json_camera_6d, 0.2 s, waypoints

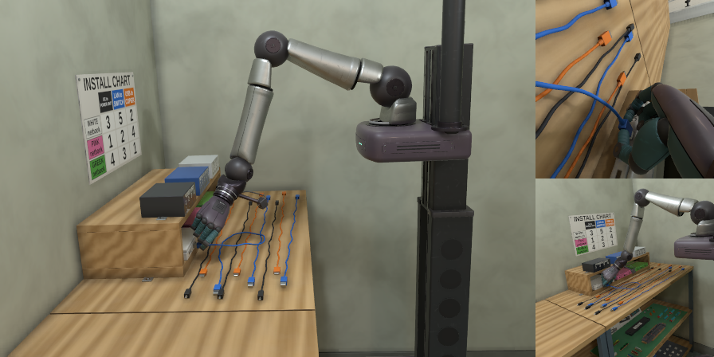R -177 183 1311, -53 83 19, -1 22 -97, 4, tips 17 33 106, 19 59 107, 7 45 63, -10 43 56, -22 41 51. Base. Camera 496, -5 -97 -22
{"arm": {"position": [-0.177, 0.183, 1.311], "rotation": [0.851, 0.514, 0.109, -0.010, 0.222, -0.975], "gripper": 0.004, "thumb": [0.017, 0.033, 0.106], "index": [0.019, 0.059, 0.107], "middle": [0.007, 0.045, 0.063], "ring": [-0.010, 0.043, 0.056], "little": [-0.022, 0.041, 0.051]}, "base": [0.000, 0.000, 0.000]}

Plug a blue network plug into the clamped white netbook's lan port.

{"arm": {"position": [-0.180, 0.183, 1.311], "rotation": [0.850, 0.515, 0.109, -0.010, 0.222, -0.975], "gripper": 0.000, "thumb": [0.020, 0.057, 0.091], "index": [0.024, 0.038, 0.091], "middle": [0.007, 0.045, 0.063], "ring": [-0.010, 0.043, 0.057], "little": [-0.021, 0.041, 0.051]}, "base": [0.000, 0.000, 0.000]}
